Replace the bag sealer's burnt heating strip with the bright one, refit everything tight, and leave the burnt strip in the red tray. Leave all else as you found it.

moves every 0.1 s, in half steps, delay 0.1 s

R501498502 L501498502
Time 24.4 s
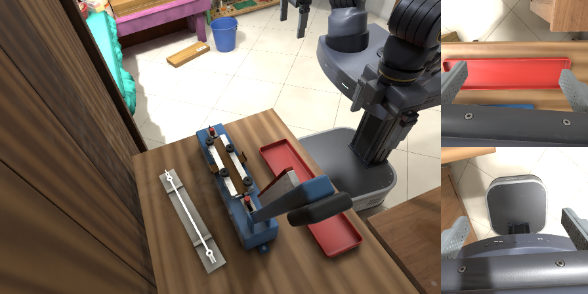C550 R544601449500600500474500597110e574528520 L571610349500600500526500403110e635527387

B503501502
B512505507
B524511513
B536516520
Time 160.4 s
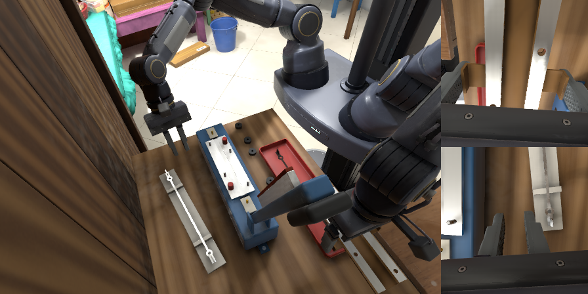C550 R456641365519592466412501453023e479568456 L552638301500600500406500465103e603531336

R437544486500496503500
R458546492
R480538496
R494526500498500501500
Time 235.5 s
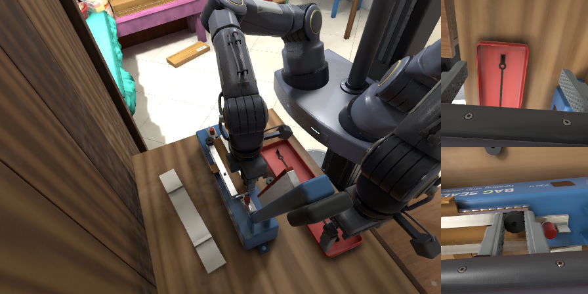C550 R503643340500600501526501403023e495570416 L552636301500600500406500465110e604530337

R500498503500608500500
R500498503500610500500
R500498503501612502500
R500498503501612502500e514486495
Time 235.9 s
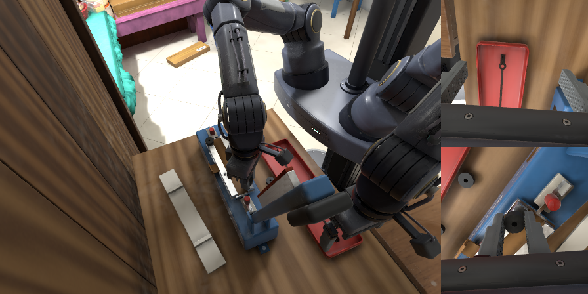C550 R503643340501600500446501416023e498566416 L552636301500600500406500465110e604530337

R500498503501614502500
R500498503500610500500
R500498503500612500500
R500498503500610500500
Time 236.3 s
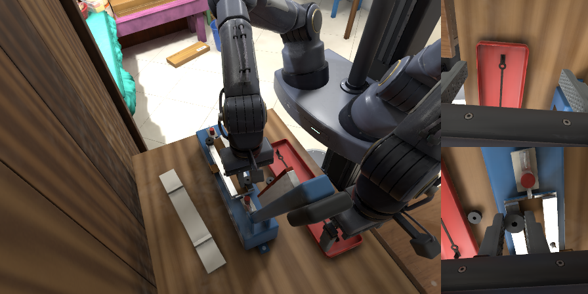C550 R503643340501600500401501484023e501562415 L552636301500600500406500465110e604530337

R500498503500612500500
R500498503501612502500e520488493
R500500503501610502500
R500500503500610500500
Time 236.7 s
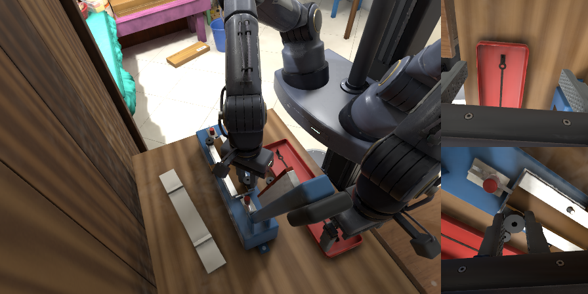C550 R503643340500600500422501562023e506558414 L552636301500600500406500465110e604530337

R500500503500610500500
R500500503500610500500
R500500503501612502500
R500500503501612502500
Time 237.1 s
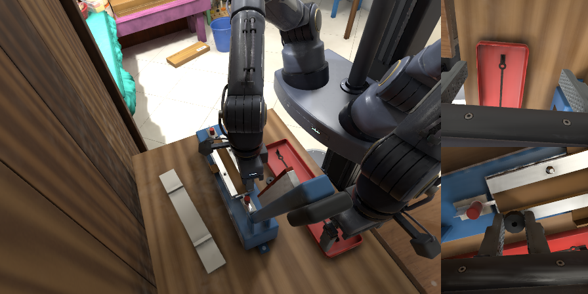C550 R503643340500600499493501600023e512555412 L552636301500600500406500465110e604530337

R500500503501612502500e525492489
R500500503501602502510
R500500503500568500500
R500500503500524500500
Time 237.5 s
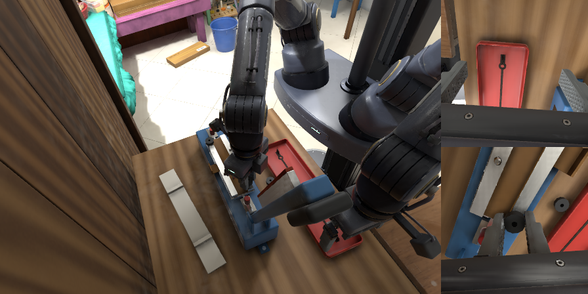C550 R503643340500600500567500574023e517552410 L552636301500600500406500465110e604530337

R500500503501462502500
R503498503500414500500
R503496503500394500500
R500498503500388500500
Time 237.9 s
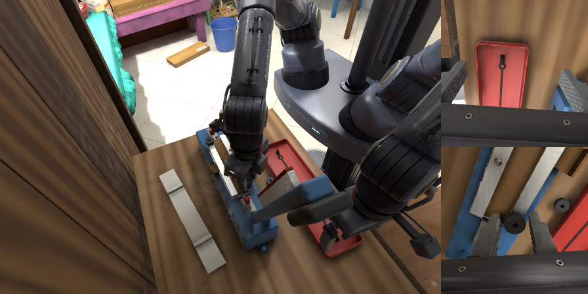C550 R503644340499600500561500580033e516553411 L552636301500600500406500465110e604530337

R501498502500390500500e467518511
R501498502499388498500
R500498503499388498500
R501498504500390500500
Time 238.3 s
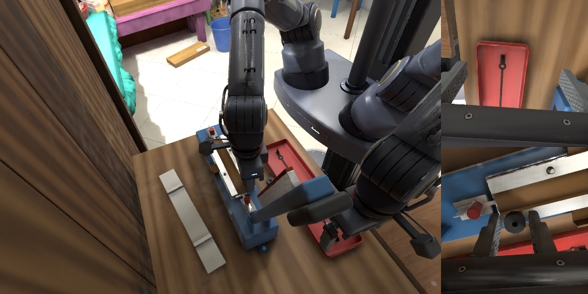C550 R503643340500600500472500596033e509556413 L552636301500600500406500465110e604530337

R503500503500390500500
R503500503500390500500
R500498503500388500500
R501498502500388500500e476522506
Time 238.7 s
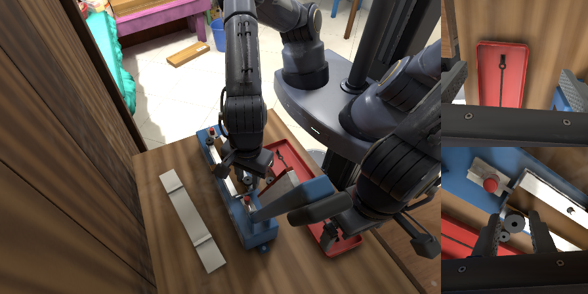C550 R503643340501600500415501553033e505559414 L552636301500600500406500465110e604530337

R501498502500390500500
R500500503500390500500
R500498503500390500500
R500498503499388498500
